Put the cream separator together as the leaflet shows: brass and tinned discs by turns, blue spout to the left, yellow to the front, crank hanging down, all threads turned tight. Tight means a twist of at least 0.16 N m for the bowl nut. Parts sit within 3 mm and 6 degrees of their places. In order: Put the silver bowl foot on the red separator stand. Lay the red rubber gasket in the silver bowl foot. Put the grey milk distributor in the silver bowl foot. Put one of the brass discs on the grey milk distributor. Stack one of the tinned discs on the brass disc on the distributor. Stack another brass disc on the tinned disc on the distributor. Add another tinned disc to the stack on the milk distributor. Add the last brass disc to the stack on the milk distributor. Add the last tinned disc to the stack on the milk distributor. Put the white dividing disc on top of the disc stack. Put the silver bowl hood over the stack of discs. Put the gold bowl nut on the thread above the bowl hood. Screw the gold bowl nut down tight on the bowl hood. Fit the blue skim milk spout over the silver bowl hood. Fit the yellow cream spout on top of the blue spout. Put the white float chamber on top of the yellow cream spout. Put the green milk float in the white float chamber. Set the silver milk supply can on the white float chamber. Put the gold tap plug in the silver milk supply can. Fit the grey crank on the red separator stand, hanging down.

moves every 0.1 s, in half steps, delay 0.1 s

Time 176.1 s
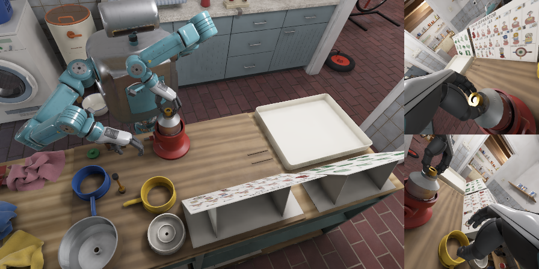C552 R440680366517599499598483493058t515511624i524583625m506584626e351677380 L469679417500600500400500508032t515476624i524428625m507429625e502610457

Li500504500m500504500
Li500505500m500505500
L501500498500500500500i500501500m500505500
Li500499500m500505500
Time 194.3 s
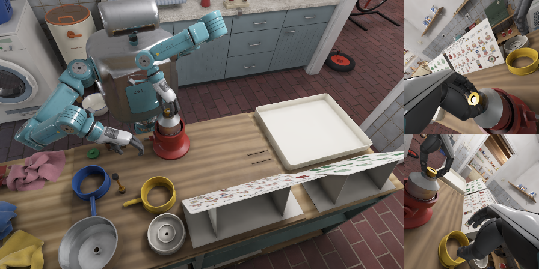C552 R440680366517598499598483493058t515511624i524583625m506584626e351677380 L469680417500600500425500566026t516473624i524433626m506433625e512611461

L500500500500604500500t499491498
L500500500502606501500i499506499
L500500500502606501500
L502500501499604502500e574568545
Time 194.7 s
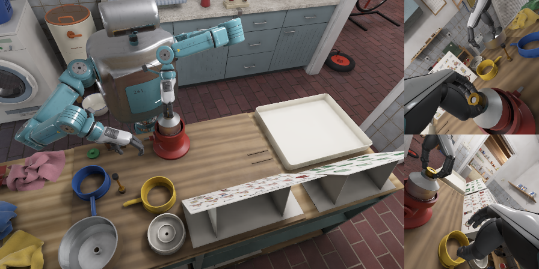C552 R440680366517598499598483493058t515511624i524583625m506584626e351677380 L469680417500600501491499600026t515473624i524433625m506433625e532620470

L502500501499604502500
L500500500500602500500
L500500500500600500500
L500500500500600500500
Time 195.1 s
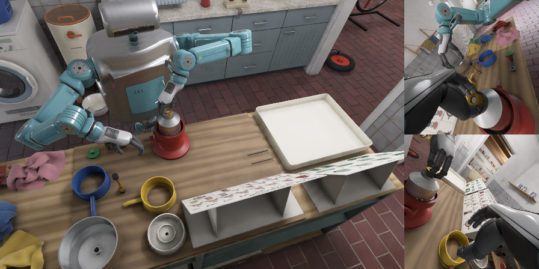C552 R440680366517598499598483493058t515511624i524583625m506584626e351677380 L469680417500600501560499580026t515473624i524433626m506433625e544634476

L500502500500602500500
L498502499500604500500e479550446
L498500499500606500500
L498500499500608500500
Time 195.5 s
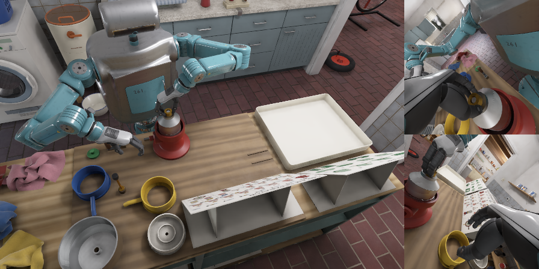C552 R440680366517599499598483493058t515511624i524583625m506584626e351677380 L470680417500600501596500529026t515474624i524433626m506433625e544646469

L500500500500608500500e440518429
L499500502498606499500e435496435
L497500501498582499500
L497500501499542497500
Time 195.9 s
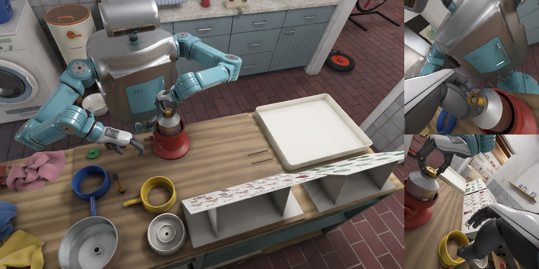C552 R440680366517599499598483493058t515511624i524583625m506584626e351677380 L470680417499600500585501447026t515474624i524434625m506433625e533651455

hold
hold
hold
L500500500501502498500t500492498i499504499m500502499
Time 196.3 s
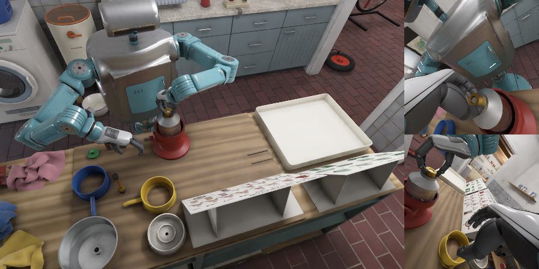C552 R440680366517599499598483493058t515511624i524583625m506584626e351677380 L469680417499600500579500439026t515474624i524434625m506433625e529650452

Lt500497500i500501500m500501500
L500500500500500500500t500501500i500499500m500499500
Lt500501500i500499500m500499500
Lt500502500i500498500m500498500
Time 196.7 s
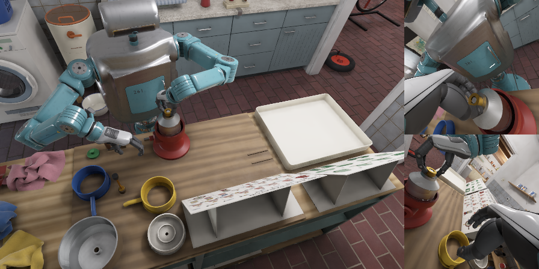C552 R440680366517599499598483493058t515511624i524583625m506584626e351677380 L469680417500600500579500438028t515476625i524433626m506432625e528650452

hold
L500500500500494500500t500501500i500498500m500498500
L500502500500458500500t500503500i500497500m500497500e531494528
L500502500500420500500
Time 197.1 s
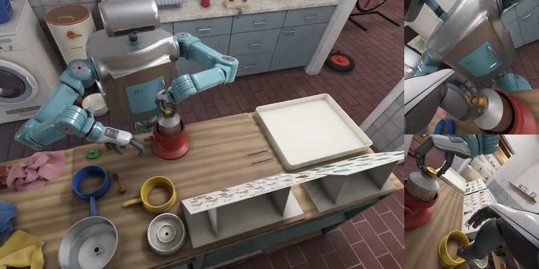C552 R440680366517599499598483493058t515511624i524583625m506584626e351677380 L469680417500600500579500439032t515477625i524431626m506431625e529650452

L502500501500400500500i500498500
L502498501500394500500t500500499i500498500e559474573
L500498500500394500500t500499500m500499500
L500498500499394502500
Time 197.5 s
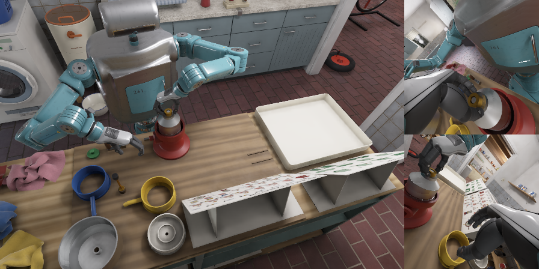C552 R440680366517598499598483493058t515511624i524583625m506584626e351677380 L470680417501600500600499509036t515479624i524428626m506428625e540647464

L500500500499396502500e522442558
L499500502499398502500
L499498502499402502500
L500498500499404502500t500501500
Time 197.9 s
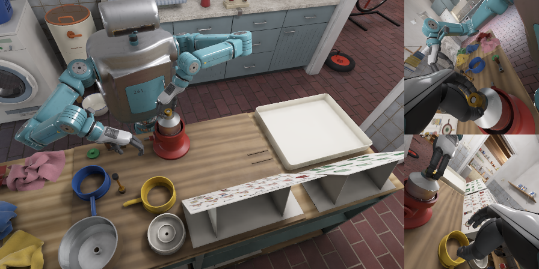C552 R440680366517598499598483493058t515511624i524583625m506584626e351677380 L469680417501600501567499574036t515479625i524427626m506427625e545636476

L500500500500402500500e454424494
L498500499500398500500
L498498499500396500500
L500498500498394499500
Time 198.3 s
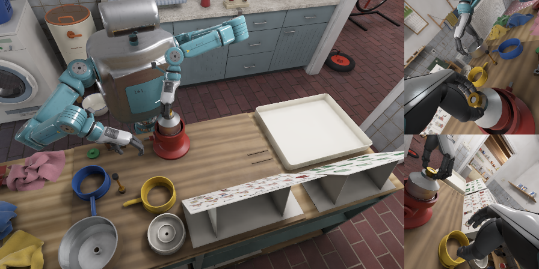C552 R440680366517599499598483493058t515511624i524583625m506584626e351677380 L469680417500600501502499600037t515479625i524427626m506427625e537621476

L500500500498394499500e402442455
L498500499500394500500
L498500499500394500500
L500500500500394500500t500498500i500502500e407480462
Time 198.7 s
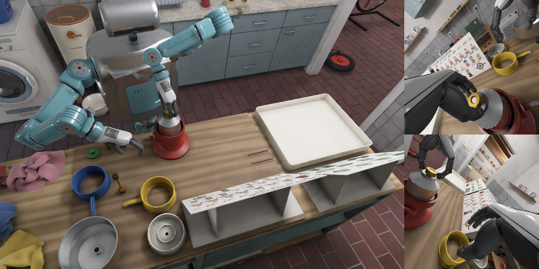C552 R440680366517599499598483493058t515511624i524583625m506584626e351677380 L469680417499600500433500574037t515479625i524427626m506427625e518609467

L499500502500396500500m501500500
L499500502500398500500t500493499i499504499m500502500e445522453
L500500500501426498500t500498500i500502500e477536454
L500502500503466499500t500497500i500502500m500501500
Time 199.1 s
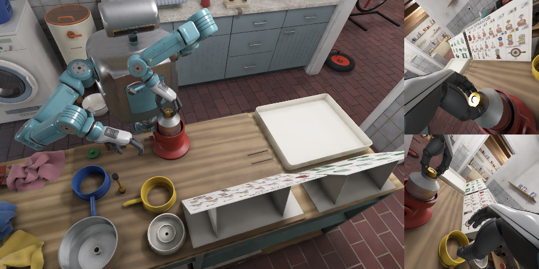C552 R440680366517599499598483493058t515511624i524583625m506584626e351677380 L469680417500600500400500510031t515475624i524430625m506428625e502609458

Lt500501500i500499500m500501500
Li500502500
Li500505500m500504500
hold
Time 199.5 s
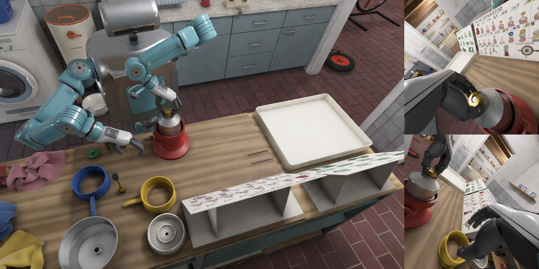C552 R440680366517599499598483493058t515511624i524583625m506584626e351677380 L469680418500600500400500502031t515476624i524431626m506430625e502612455

Li500500499m500504500
Lm500504500
Li500499500m500504500
Lt500498500i500502500m501500500
Lt500494499i499504500m500501499
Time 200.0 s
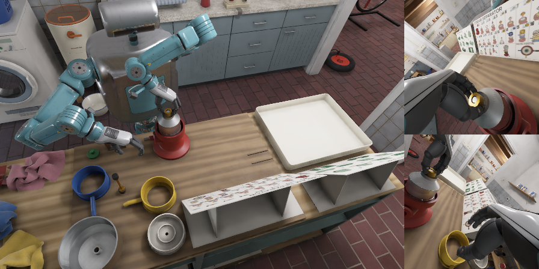C552 R440680366517599499598483493058t515511624i524583625m506584626e351677380 L470680417500600500400500502029t515477624i524432625m506434625e502612455

L498500499500502500500
L501500498500530500500t500494499m500503499
L500500500499570502500i500504499
L500500500499596502500t501494499i500505499m500504499
L500500500500604500500t501493499m500504499
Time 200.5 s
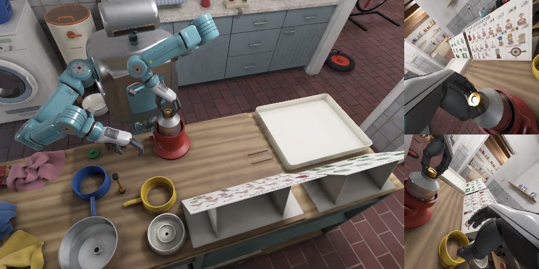C552 R440680366517598499598483493058t515511624i524583625m506584626e351677380 L469680417500600500403500525027t515475624i524432626m506434625e506611457

L500500500500606500500t501492499i499505499m500505499e583518540
L500500500500606500500t500490498i499506499
L499500502499604502500
L499502502500604500500t500491498e591550551
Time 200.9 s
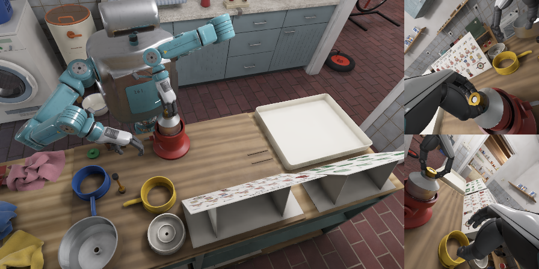C552 R440680366517598499598483493058t515511624i524583625m506584626e351677380 L470680417500600500448500585026t516474624i524432626m506434625e523615465

L499502502500604500500
L499502502502606501500
L500502500502604501500
L501502498500602500500
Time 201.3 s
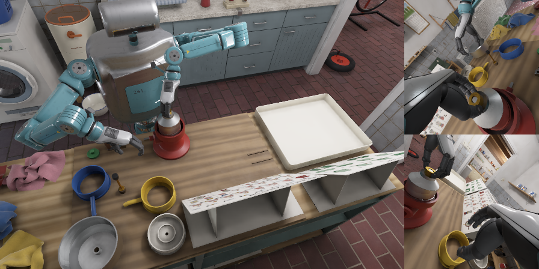C552 R440680366517598499598483493058t515511624i524583625m506584626e351677380 L469680418500600500520500598026t515474624i524433626m507435625e540627475

L500502500500600500500
L500502500500600500500
L500502500500602500500
L500502500500604500500e477548445
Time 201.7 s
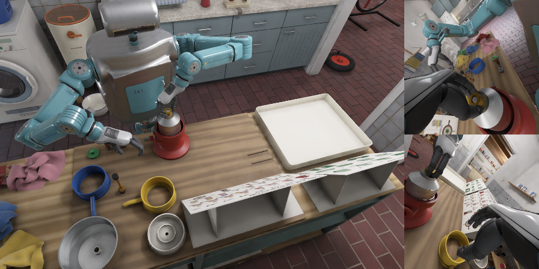C552 R440680366517599499598483493058t515511624i524583625m506584626e351677380 L470680417500600500580500560026t515474624i524433626m507435625e546641474

L499502502501606498500
L499502502501606498500
L500502500500606500500e440516429
L500502500500606500500
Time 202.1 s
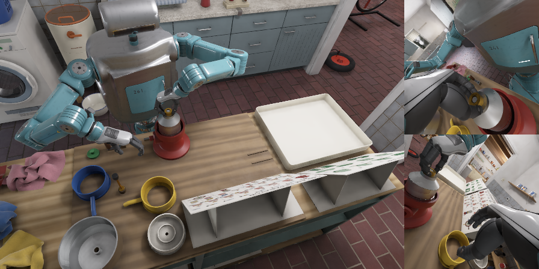C552 R440680366517599499598483493058t515511624i524583625m506584626e351677380 L469680417500600500599500489026t515475624i524433626m506435625e539650462

L500500500501584498500
L500500500499544497500
hold
Lt500492498i500505498m500503498
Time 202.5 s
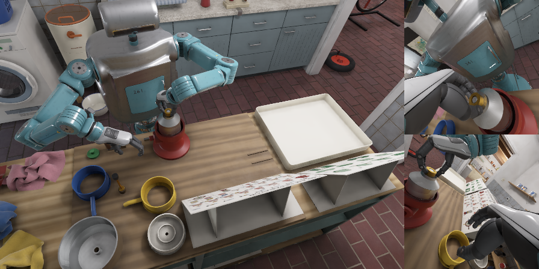C552 R440680366517599499598483493058t515511624i524583625m506584626e351677380 L469680417499600500578501437026t515475624i524433626m507435625e528652451

Lt500491498m500504498
Lt500493499i500504499m500503499
Lt500497499i500501500m500501500
Lt501500500i499499500m500499500
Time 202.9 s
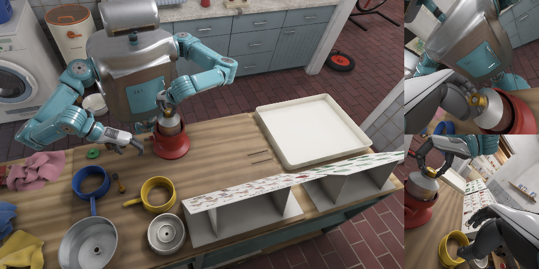C552 R440680366517598499598483493058t515511624i524583625m506584626e351677380 L469680417500600500578500437027t515475624i524433625m507434625e528652451

Lt500501500i499499500m500499500
Lt500502500i500498500m500498500
Li500498500m500498500
L500500500500492500500t501502500i500497500m500497500
L500500500500454500500t501503500i500496500m500495500
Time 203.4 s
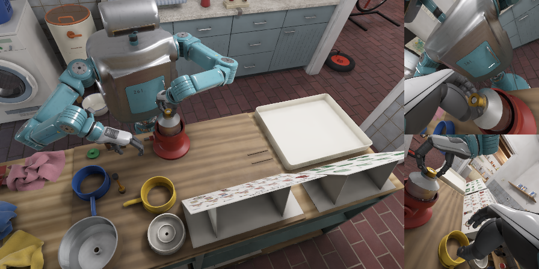C552 R440680366517599499598483493058t515511624i524583625m506584626e351677380 L469680417500600500578500437031t515478624i524431625m507432625e528652451

L500502500500412500500t500501500e562494557
L502500501500390500500
L502500501500384500500m500498500e564474580
L500500500499384502500
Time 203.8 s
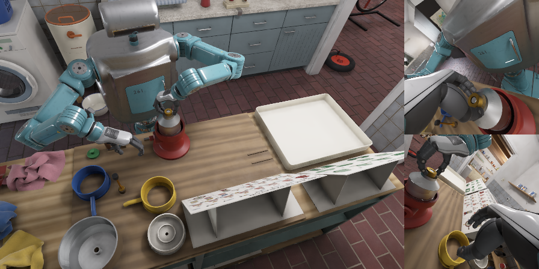C552 R440680366517598499598483493058t515511624i524583625m506584626e351677380 L470680417501600500599499484037t515479624i524427625m507428625e538650461

L500500500499386502500e535446571
L497500501499392502500e513426559
L497500501499400502500
L500500500499404502500e482424525
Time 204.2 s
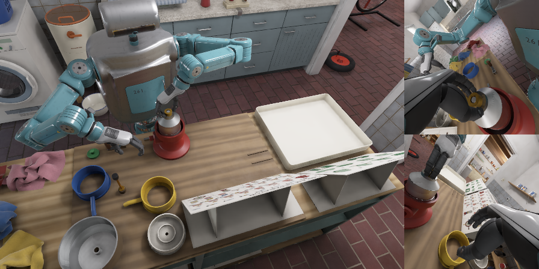C552 R440680366517599499598483493058t515511624i524583625m506584626e351677380 L470680417501600500579499561037t515479624i524427625m507427625e545639475

L500500500499402502500m500500501
L500500500499398502500
L500500500500392500500
L500502500500386500500e411428455
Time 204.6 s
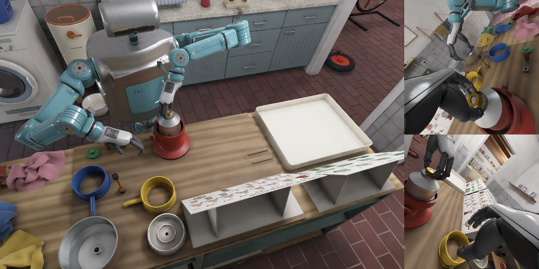C552 R440680366517599499598483493058t515511624i524583625m506584626e351677380 L469680417500600500530499595037t515479624i524427625m507427625e539624476

L498502499500384500500m499500500
L498500499500384500500m499500500e391446450
L500500500500384500500
L500500500500386500500
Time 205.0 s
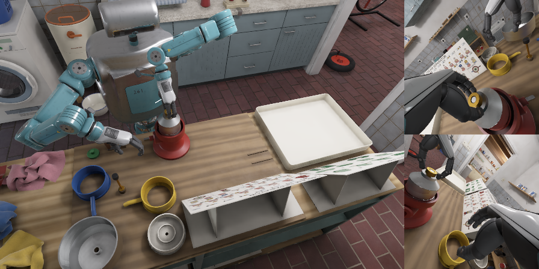C552 R440680366517599499598483493058t515511624i524583625m506584626e351677380 L469680417499600500443499582037t515479624i524427625m506427625e519611467

L500502500501386498500t500496499i500502499m500502499
L498500499501402498500t500499500i500501500m501501500e443518456
L498500499498446499500t500499500
L500500500500484500500t500496500i500502500m500502500
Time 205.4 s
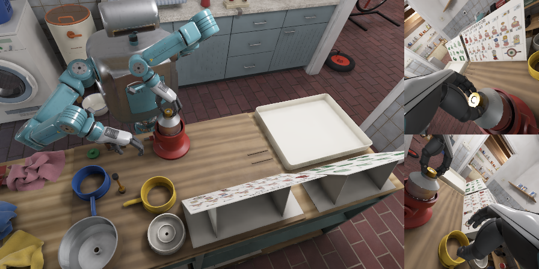C552 R440680366517599499598483493058t515511624i524583625m506584626e351677380 L469680417500600500401500516034t515477624i524428625m506428625e503610457

L501500503500498500500t501491498i500505499m500505498
Lt501493499m500504499
Lt501492498m500503499
L501500498t500493499i499503500
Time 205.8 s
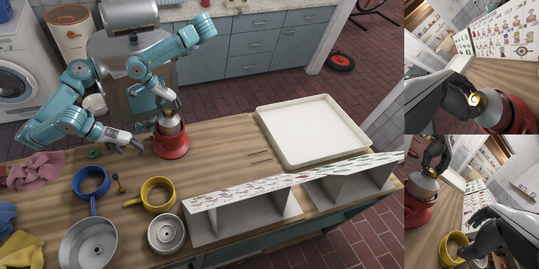C552 R440680366517599499598483493058t515511624i524583625m506584626e351677380 L469680418500600500400500509028t515474624i524430625m506431624e502611456

Lt500492499i499504500m500503500
L501500498500518500500
L500502500500558500500t501492498i500505499m500504499
L500502500500592500500t501491498i500506499m500505499
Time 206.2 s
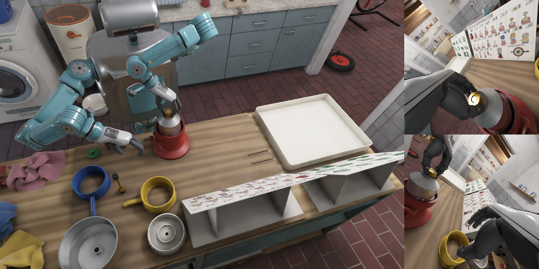C552 R440680366517598499598483493058t515511624i524583625m506584626e351677380 L469680417500600500402500519027t515473624i523431625m506432625e503611457

L502502501500608500500
L500502500500612500500
L500502500502610501500e600534546
L500502500502610501500
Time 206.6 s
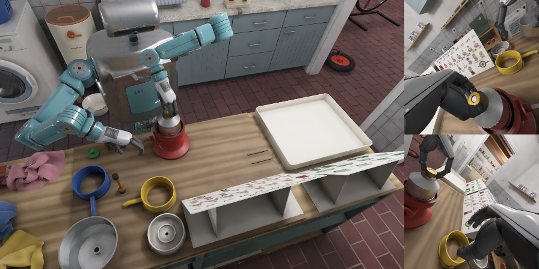C552 R440680366517598499598483493058t515511624i524583625m506584626e351677380 L469680417500600500443500582026t516473624i524431625m506433625e518613463

L500502500500610500500e597560551
L500502500499610502500
L500502500502606501500
L500502500502602501500e551564528
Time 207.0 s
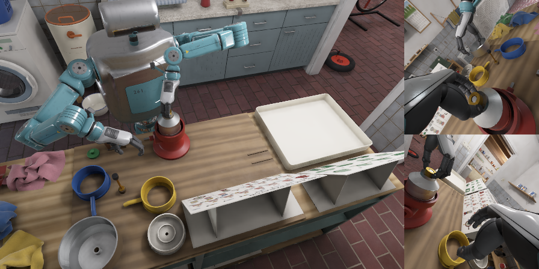C552 R440680366517598499598483493058t515511624i524583625m506584626e351677380 L469680417500600500518500598026t516473624i524432625m506433625e538625473

L500502500502600501500
L500502500499596502500e518578484
L498502499499566502500
hold
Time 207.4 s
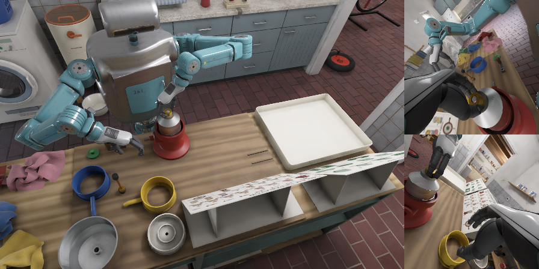C552 R440680366517599499598483493058t515511624i524583625m506584626e351677380 L470680417500600500572500570026t516473624i524432625m506433625e546639476

hold
Lt498490498m500502499
hold
Lt499483495i499509498m500506498
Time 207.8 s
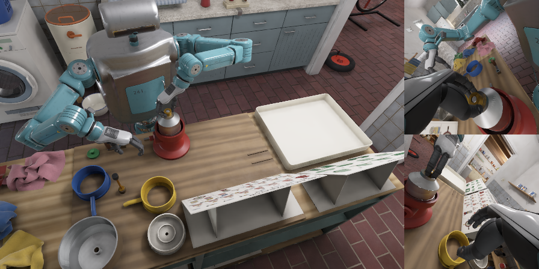C552 R440680366517599499598483493058t515511624i524583625m506584626e351677380 L469680417500600499579501561026t516473624i524432625m506433625e546642474

Lt501471489i498515495m499512495
Lt503466486i498517495m499515494
L500500500t503465486i497518495m500516494
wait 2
Li497517494
L500502500500506500500
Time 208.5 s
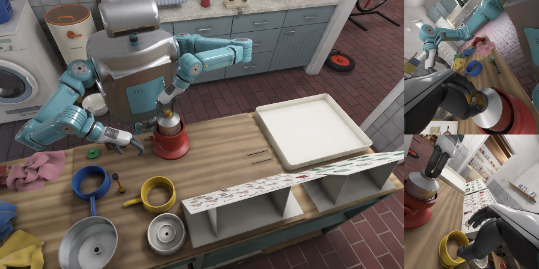C552 R440680366517599499598483493058t515511624i524583625m506584626e351677380 L469680417500600500579500561024t515472624i524433626m506434625e546642474

L500502500501542498500
L500502500501578498500
L498502499502566501500
L497502501501530503500
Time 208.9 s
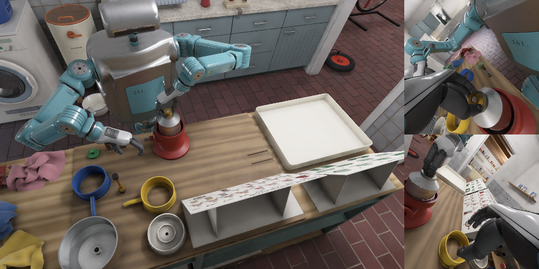C552 R440680366517599499598483493058t515511624i524583625m506584626e351677380 L470680417500600500595500531024t517472624i524433625m506434625e545647470

hold
L499502502
Lt499466485
L499502502500516500500
L499502502500548500500
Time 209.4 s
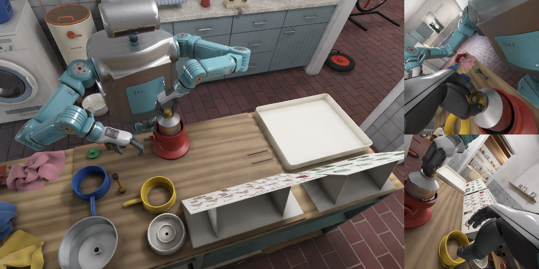C552 R440680366517599499598483493058t515511624i524583625m506584626e351677380 L470680417500600500597500525024t519472624i523433625m506435625e544649468

L499502502500560500500
L499502502500540500500t497466486i498518494
hold
hold
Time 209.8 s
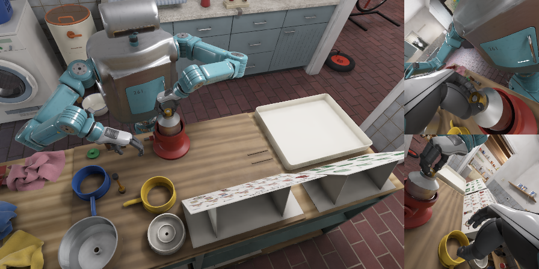C552 R440680365517599499598483493058t515511624i524583625m506584626e351677380 L470680417500600499600500495023t520471624i523432625m506435625e540652462

hold
Lt498473490i498515496m500512495
Lt497489497i499506498m500505498
Lt500501500i500499500m500499500
Lt500501500i500499500
Lt500501500i500498500m500498500
Lt500501500i500497500m500498500
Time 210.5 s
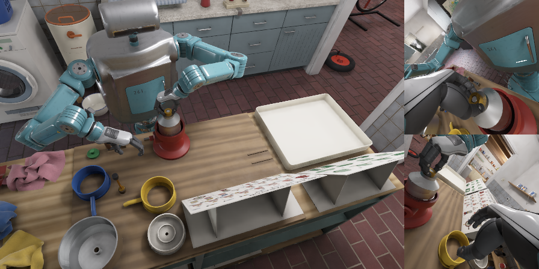C552 R440680366517599499598483493058t515511624i524583625m506584626e351677380 L469680417500600499600500493027t520474624i524431625m506433625e540652462

Lt499504500i500495500m500495500
Lt497505500i500495500m501495500
Lt495504500i500498500m501495500
Lt496501500i500501500m501496501
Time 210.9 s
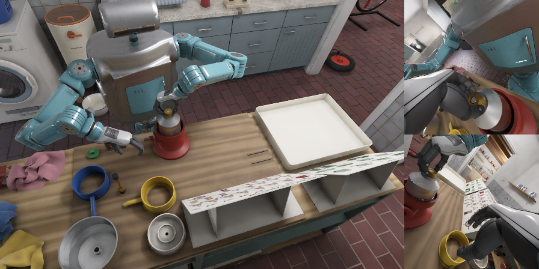C552 R440680366517599499598483493058t515511624i524583625m506584626e351677380 L469680417500600500600500493035t519478624i524426625m506429625e540652462

Li500502500
Lm500501500
hold
Lm500502500
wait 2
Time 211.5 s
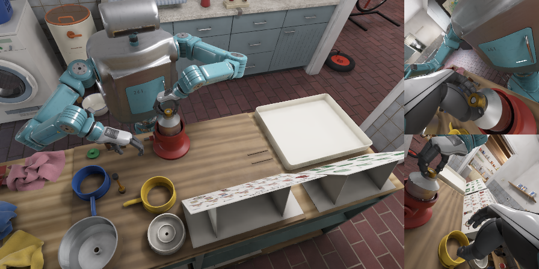C552 R440680366517599499598483493058t515511624i524583625m506584626e351677380 L469680417500600500600500493036t515479624i523427625m507427626e540652462

Lt499500500i500499500
hold
Lt500495500i500505500m500506500
Lt500495500i500505500
L500500500t500495500i500505500m500501499
Lt500501500i500505500
Lt500496499i500501499m500504498
Lt501491498i500504499m499507499
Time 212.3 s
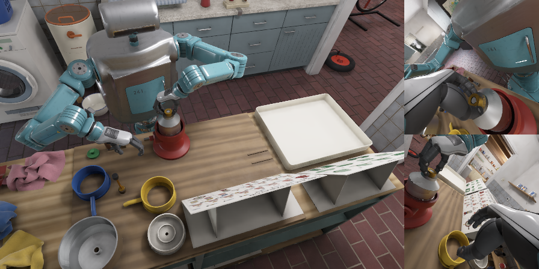C552 R440680366517599499598483493058t515511624i524583625m506584626e351677380 L469680417500600500600500493032t515477625i524432626m507428625e540652462

Lt500492498i500503499
Li499504499
Lt500492498i499505499m500503499
Lt501491498i499506499m500504499
Lt501490498
Lt501489498i499507499
Lt501487497i499507498m500505498
Li499508498
Lt501486497m500506498
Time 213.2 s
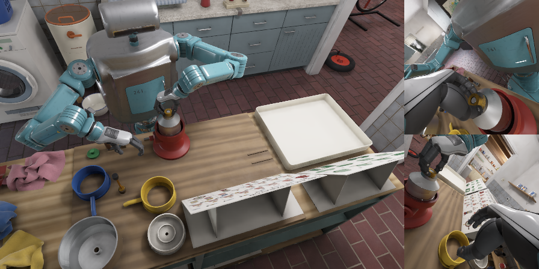C552 R440680366517599499598483493058t515511624i524583625m506584626e351677380 L469680417499600500600501493027t515475624i524431626m506433625e540652462

Lt501484496m500508497
L498500499500502500500i499507498
L498500499500524500500t501482495m500509497e485496484
L500500500501550498500
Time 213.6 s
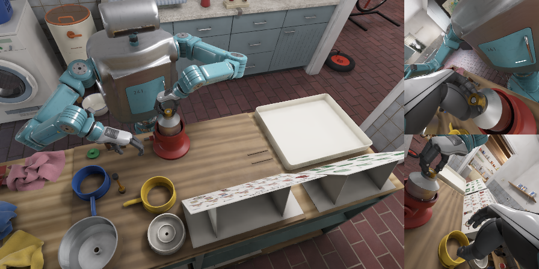C552 R440680366517599499598483493058t515511624i524583625m506584626e351677380 L470680417500600500600500491025t516474624i524434625m506433625e540652462

L498502499501564498500t500480494i499508498
L498502499500564500500
L500502500500544500500t496479494i499509498m500510497
L498502499500520500500t494478493m500511496
